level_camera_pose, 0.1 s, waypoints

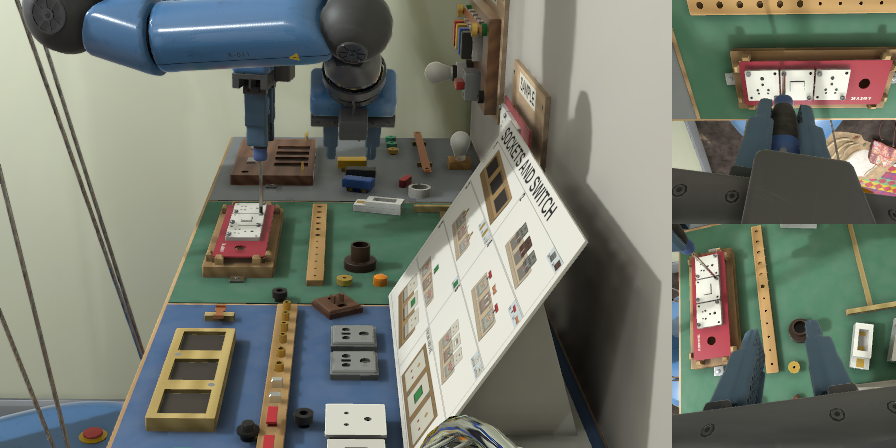R 20 329 1207, 0 75 67, 100 1 0, 37. L -102 362 1379, 0 100 0, -20 0 -98, 22. Base. Camera 510, 0 34 94, 100 -1 0
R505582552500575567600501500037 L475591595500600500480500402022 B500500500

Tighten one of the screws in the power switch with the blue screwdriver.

L474591595500600500434500425000
